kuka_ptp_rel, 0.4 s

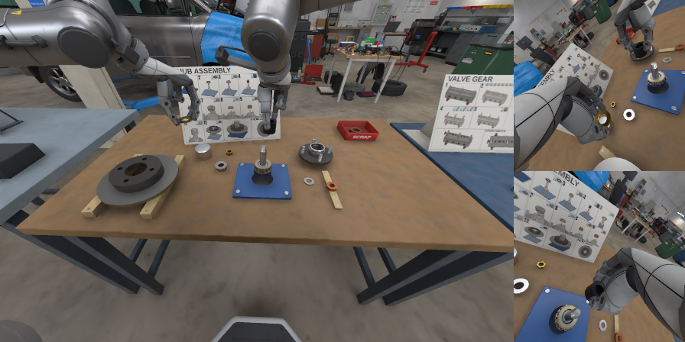R joints 127 45 -98 96 -88 78 -90, 584 -14 199, 1 0 -100, 97 -25 0, 29, tips 15 27 134, 25 70 135, 7 73 135, -11 46 60. L joints 105 84 -79 125 98 -59 33, 577 214 210, 0 0 -100, -82 57 0, 29, tips 14 -25 134, 26 -71 136, 7 -71 136, -11 -47 60. Torso joints 529. Base. Camera 138 4 414, 74 2 -67, 3 -100 0

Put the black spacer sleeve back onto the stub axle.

R: PTP_REL {A1 0.27, A2 -1.46, A3 0.45, A4 4.52, A5 -0.71, A6 0.25, A7 6.10}
R: GRIP(13.9)
L: PTP_REL {A1 0.02, A2 -0.05, A3 0.00, A4 0.02, A5 -0.04, A6 -0.02, A7 0.07}
L: GRIP(14.6)
